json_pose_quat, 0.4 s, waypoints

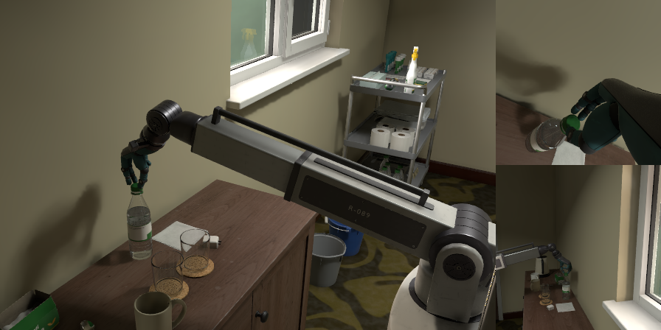R 844 38 229, -1 0 -100, 98 -20 0, 20, tips 16 30 122, 24 67 122, 6 64 122, -9 31 77, -18 32 70. Camera 32 942 806, 43 -81 -40, -88 -48 3
{"arm": {"position": [0.844, 0.038, 0.229], "rotation": [0.000, 0.776, 0.631, -0.004], "gripper": 0.020, "thumb": [0.016, 0.030, 0.122], "index": [0.024, 0.067, 0.122], "middle": [0.006, 0.064, 0.122], "ring": [-0.009, 0.031, 0.077], "little": [-0.018, 0.032, 0.070]}}

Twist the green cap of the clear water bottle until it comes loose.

{"arm": {"position": [0.844, 0.038, 0.225], "rotation": [0.001, 0.582, 0.813, -0.002], "gripper": 0.005, "thumb": [0.015, 0.037, 0.120], "index": [0.023, 0.065, 0.122], "middle": [0.006, 0.062, 0.121], "ring": [-0.008, 0.029, 0.071], "little": [-0.016, 0.031, 0.064]}}
